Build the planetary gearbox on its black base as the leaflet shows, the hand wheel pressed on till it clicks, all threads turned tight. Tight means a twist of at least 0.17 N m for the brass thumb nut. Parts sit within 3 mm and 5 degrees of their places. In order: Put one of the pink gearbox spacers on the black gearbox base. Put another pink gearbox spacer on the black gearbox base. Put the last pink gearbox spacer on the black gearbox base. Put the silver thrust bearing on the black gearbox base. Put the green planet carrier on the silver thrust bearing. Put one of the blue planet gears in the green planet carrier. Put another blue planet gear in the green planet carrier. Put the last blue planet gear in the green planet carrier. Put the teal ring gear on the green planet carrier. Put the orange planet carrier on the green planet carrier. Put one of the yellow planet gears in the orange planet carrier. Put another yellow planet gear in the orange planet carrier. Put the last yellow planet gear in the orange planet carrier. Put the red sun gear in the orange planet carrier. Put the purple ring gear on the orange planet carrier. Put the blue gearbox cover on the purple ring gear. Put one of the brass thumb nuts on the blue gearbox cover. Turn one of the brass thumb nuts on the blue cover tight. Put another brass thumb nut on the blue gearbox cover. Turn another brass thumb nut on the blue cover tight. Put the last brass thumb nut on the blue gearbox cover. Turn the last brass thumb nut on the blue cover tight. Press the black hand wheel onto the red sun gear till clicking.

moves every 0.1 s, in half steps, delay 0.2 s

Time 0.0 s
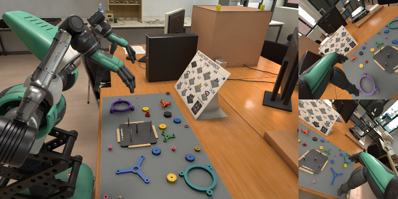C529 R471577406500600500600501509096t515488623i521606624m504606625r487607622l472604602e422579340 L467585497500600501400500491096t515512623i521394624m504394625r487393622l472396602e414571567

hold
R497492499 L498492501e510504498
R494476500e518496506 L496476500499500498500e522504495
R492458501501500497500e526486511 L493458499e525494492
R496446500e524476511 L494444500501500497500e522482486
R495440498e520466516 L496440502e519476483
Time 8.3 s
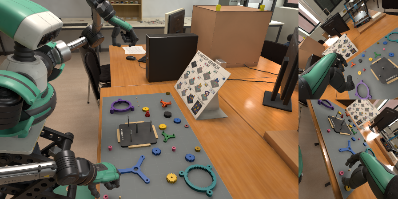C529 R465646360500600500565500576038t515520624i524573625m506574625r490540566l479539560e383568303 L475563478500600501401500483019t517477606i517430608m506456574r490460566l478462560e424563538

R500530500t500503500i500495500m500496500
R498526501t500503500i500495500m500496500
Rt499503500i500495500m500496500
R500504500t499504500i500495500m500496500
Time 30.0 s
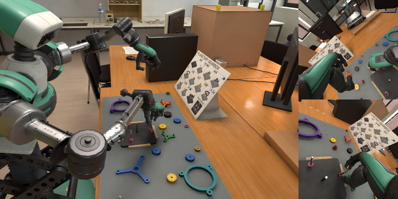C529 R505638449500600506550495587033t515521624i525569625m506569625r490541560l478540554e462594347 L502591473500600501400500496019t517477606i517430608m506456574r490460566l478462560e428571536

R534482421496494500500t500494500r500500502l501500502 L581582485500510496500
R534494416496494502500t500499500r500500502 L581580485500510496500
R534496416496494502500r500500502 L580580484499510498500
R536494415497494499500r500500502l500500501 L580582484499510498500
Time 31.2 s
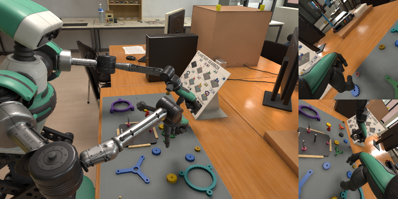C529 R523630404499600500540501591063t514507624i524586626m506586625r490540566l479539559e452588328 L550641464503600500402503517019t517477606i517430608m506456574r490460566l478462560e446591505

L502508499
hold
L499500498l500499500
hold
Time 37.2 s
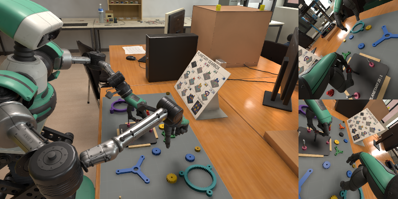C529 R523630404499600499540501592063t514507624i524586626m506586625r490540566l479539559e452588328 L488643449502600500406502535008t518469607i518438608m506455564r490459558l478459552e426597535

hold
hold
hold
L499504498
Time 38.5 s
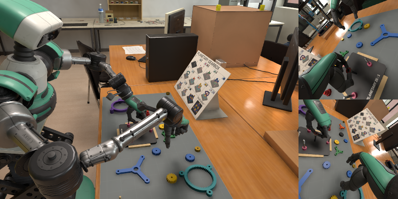C529 R523630404499600499540501592063t514507624i524586626m506586625r490540566l479539559e452588328 L488645448499600500406499535008t518470607i518438608m506455564r490459558l478459552e427598534

L500498500t500502500i500498500
L500490500t500503500i500497500
L498482501t500503500i500497500
L496468500500500496500t499507500i499492500m500501504r500500502l500501502
L492462497500500494500t499505500m500501506r500500504
L492464497500500494500m500501507r500501503l501502503
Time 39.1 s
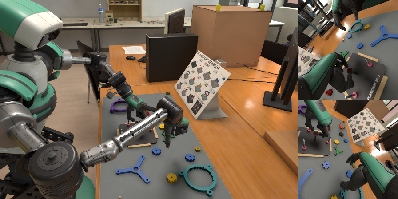C529 R523630404499600499540501592063t514507624i524586626m506586625r490540566l479539559e452588328 L488643448499600500406499535014t518473607i518434608m506455565r490459558l478459552e427597534

L495474498498500494500m500500505r500500502l501501503
L497486499498500496500i500500499m500500503r500500502
Lm500500502r500500502l500500502
Lr500500502l500500502
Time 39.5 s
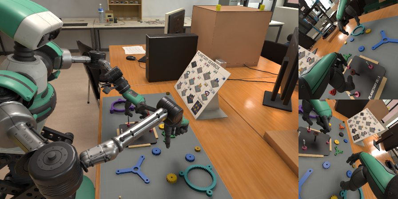C529 R523630404499600499540501592063t514507624i524586626m506586625r490540566l479539559e452588328 L487636447504600499406504535020t517478607i517428608m506456572r490459562l479461556e427595535

Lr500500502
Lr500500502l500500502
hold
Li500500501l501500501
Lt500502503i499496506m500500504
Lt501510513i501486515m499495523
Lt501523517i503474516m499477542
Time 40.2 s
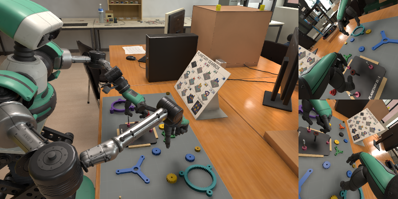C529 R523630404499600499540501592063t514507624i524586626m506586625r490540566l479539559e452588328 L487636447504600499406504535021t517478607i517428608m506456574r490459565l478461559e427595535

Lt499528512i506474509m500446543r500501501
Lt499523503i506483501m501445526
Lt498512499i504493499m502465507
Lm501484500
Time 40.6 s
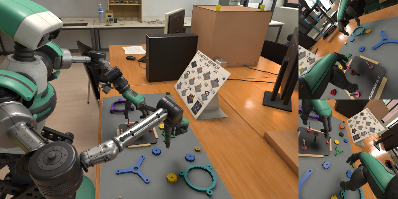C529 R523630404499600499540501592063t514507624i524586626m506586625r490540566l479539559e452588328 L487636447504600499406504535081t517504625i521398625m505419623r490460566l479461559e427595535

hold
Lt499497501i500505501m500504500
Lt499495501m500504500
L499502498t500492501i500505501m500504500
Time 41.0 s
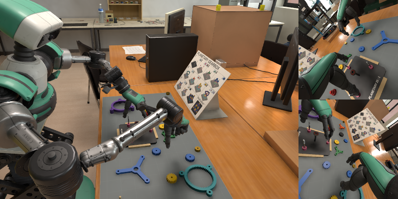C529 R523630404499600499540501592063t514507624i524586626m506586625r490540566l479539559e452588328 L487636447504600499406504535096t515512623i523394624m507394625r490460566l479461559e427595535

Li500505500m500505500
L500504500t500495500i500505500
Lt500496500i500504500m500505500
L498502501t500496500i500504500m500505500
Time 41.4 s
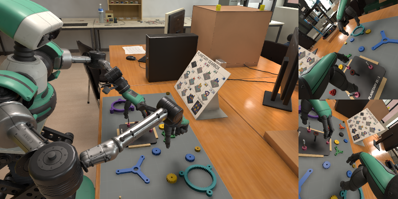C529 R523630404499600499540501592063t514507624i524586626m506586625r490540566l479539559e452588328 L487636447504600499406504535086t515503624i523403626m506402625r490460566l479461559e427596535

L498502501t500496500i500504500m500505500
L500504500t500495500i500504500m500505500
Lt500496500i501504500m500505500
L500502500t500496500i501504500m500505500
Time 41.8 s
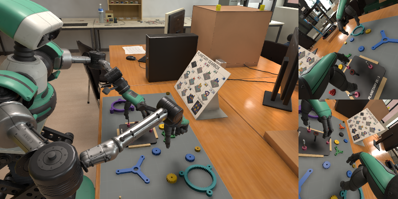C529 R523630404499600499540501592063t514507624i524586626m506586625r490540566l479539559e452588328 L487637447504600499406504535076t515498624i523408625m506408625r490460566l479461559e427596535

L498502501t500496500i500504500m500505500
L498502501t500496500i500505500m500505500
Lt500496500i500505500m500505500
Lt500496500i500505500m500505500
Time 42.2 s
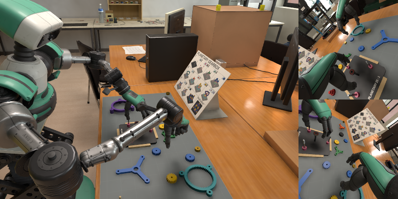C529 R523630404499600499540501592063t514507624i524586626m506586625r490540566l479539559e452588328 L487638447504600499406504535065t515493624i524413625m506414625r490460566l479461559e427596535

L500500500t500496500i500505500m500505500
Lt500496500i500505500m500505500
Lt500496500i500505500m500505500
Lt500496500i500505500m500505500
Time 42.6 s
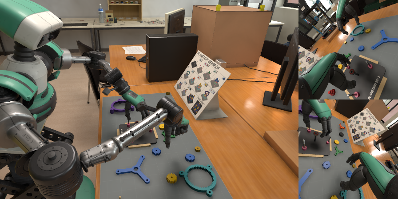C529 R523630404499600499540501592063t514507624i524586626m506586625r490540566l479539559e452588328 L487638447504600499406504535054t515488624i524420626m506420626r490460566l479461559e427596535

Lt500496500i500505500m500505500
Lt500496500i500506500m500505500
Lt500496500i500505500m500505500
Lt500496500i500506500m500505500
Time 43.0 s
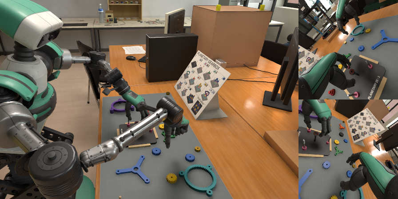C529 R523630404499600499540501592063t514507624i524586626m506586625r490540566l479539559e452588328 L487638447504600499406504535042t515484624i524426626m506427625r490460566l479461559e427596535

Lt500495500i500506500m500505500
Lt500495500i500506500m500505500
Lt500495500i500506500m500505500
Lt500495500i500506500m500505500
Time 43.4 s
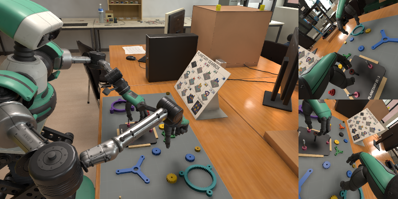C529 R523630404499600499540501592063t514507624i524586626m506586625r490540566l479539559e452588328 L487638447504600499406504535030t515478625i524433626m506433626r490460566l479461559e427596535

Lt500495500i500506500m500506500
Lt500495500i500506500m500506500
Lt500495500m500505500
Lt500495500
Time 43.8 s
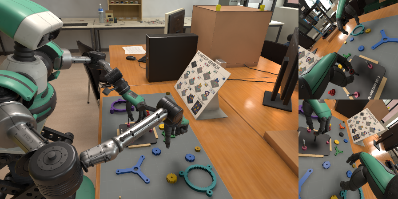C529 R523630404499600499540501592063t514507624i524586626m506586625r490540566l479539559e452588328 L487638447504600499406504535017t515473625i524441626m506440626r490460566l479461559e427596535

Lt500494500
Lt499494500
Lt500497499i500502499m500502499
Lt500497500i500500499m500500499
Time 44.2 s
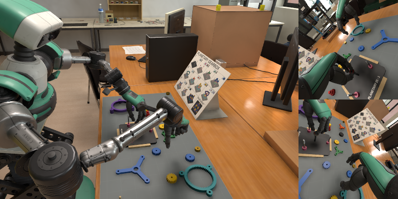C529 R523630404499600499540501592063t514507624i524586626m506586625r490540566l479539559e452588328 L487638447504600499406504535007t515466625i524444626m506444626r490460566l479461559e427596535

hold
Lm500499500
Li500500501
Li500500501
L499500498
L499506498
L499512498
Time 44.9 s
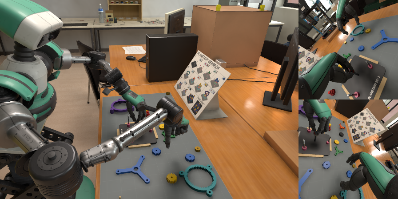C529 R523630404499600499540501592063t514507624i524586626m506586625r490540566l479539559e452588328 L487638447504600499406504535003t515462625i524444626m506444625r490460566l479461559e427596535

L499514498e502498499
L498514501501500502500
L498518501m500500501
L498522501
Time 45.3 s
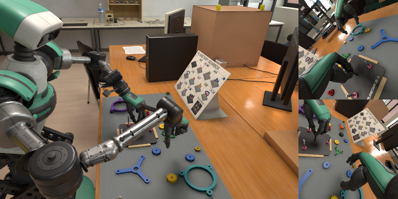C529 R523630404499600499540501592063t514507624i524586626m506586625r490540566l479539559e452588328 L487640447504600499406504535003t515462625i524444626m506444625r490460566l479461559e427596535

L498524501t500501500
L498528501i500499500
L496532502
L496534502t500500499
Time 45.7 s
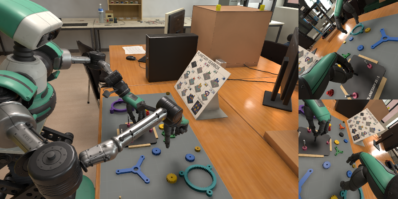C529 R522629404499600499540501592063t514507624i524586626m506586625r490540566l479539559e452588328 L487641447504600499406504535003t515463625i524445625m506445625r490460566l479461559e427597535

Lm501498501
Lm501498502
Lt500499500m500498501
Lt501492498i499503499m500502499r500500498l500500499
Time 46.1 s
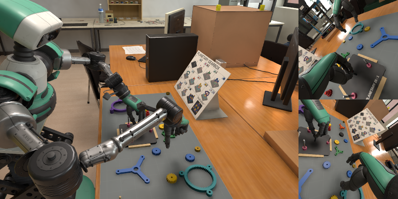C529 R523630404499600499540501592063t514507624i524586626m506586625r490540566l479539559e452588328 L487643447504600499406504535003t515463624i524445625m506445624r490460566l479461559e426598535

Lt502485495i499506498m499505498r500500497l500500497
Lt502481493i498509497m499508497r500500497
Lt502485494i499508497m499507497r500500497l501499497
L498522501i499507497m500504498r500500497
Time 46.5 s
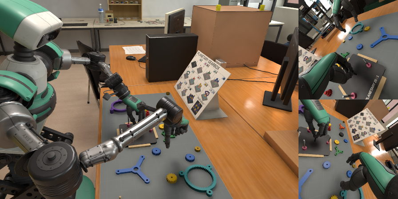C529 R523630404499600499540501592063t514507624i524586626m506586625r490540566l479539559e452588328 L487643447504600499406504535000t515460623i523446625m506447624r490460564l479461557e426598535

L498528501t501489496i499505498m500502499r500500497l501499498
L499534503t501491497i499503499m501500500r500500497l500500498
L499540503t501492498i499502500m500499501l500500498
L499544503r500499497l500500498
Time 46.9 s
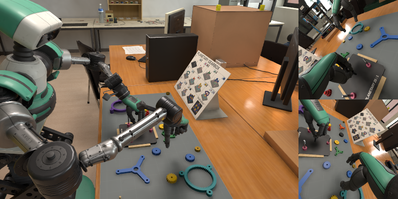C529 R522629404499600499540501592063t514507624i524586626m506586625r490540566l479539559e452588328 L486644447505600498406505535000t515459623i524448624m505450622r490460561l479460555e426598535

L499548503t501493498l500499498
L499548503t501495498i499500500m501497502
L499548503t501497499i500499500m501496502r500499499l500499499
L499546503t500498499r500498500
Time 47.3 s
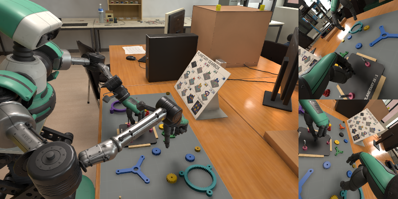C529 R522629404499600499540501592063t514507624i524586626m506586625r490540566l479539559e452588328 L486647447505600498407505535000t515460623i523448624m505451622r490459558l478459552e426600535

L501544502t500497499l500500501
L499544503t500493498i500501500m500498501
L499542503t501488495i499503499m500501500l501500500
L499536503t501485495i499504499m500502500r500500499
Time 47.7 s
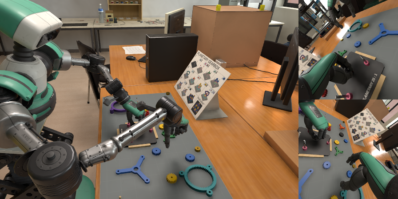C529 R522629404499600499540501592063t514507624i524586626m506586625r490540566l479539559e452588328 L487651447504600498407505535000t516460623i523448623m506450622r490458557l478458552e425601534

Ll500500499
Lt501485495m500501500
Lt501488495i499503499r499499499
Lt501492497i499501500m500498501
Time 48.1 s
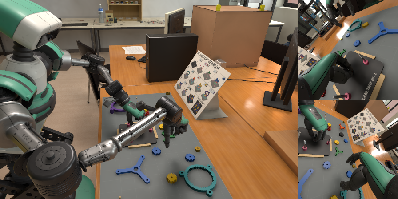C529 R522629404499600499540501592063t514507624i524586626m506586625r490540566l479539559e452588328 L486652447505600498407505535000t516459623i523448624m506451622r490458557l478458551e425602534

Lt500495498i499500500
Lt500495499m500497502
L501530502t501493498m500498501
L501532502t501490497i500502500m500500501
L499534503t501489496
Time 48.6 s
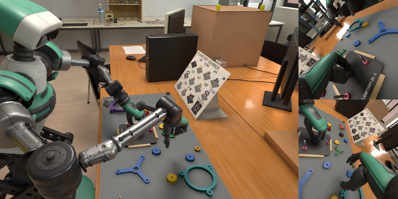C529 R522629404499600499540501592063t514507624i524586626m506586625r490540566l479539559e452588328 L486652447504600498407505535000t515460623i523448623m505451622r489457556l478458551e425602534

L499536503
Lt501491497m501498501
Lt501493497i499500500m501497501
Lt501494498i500499500
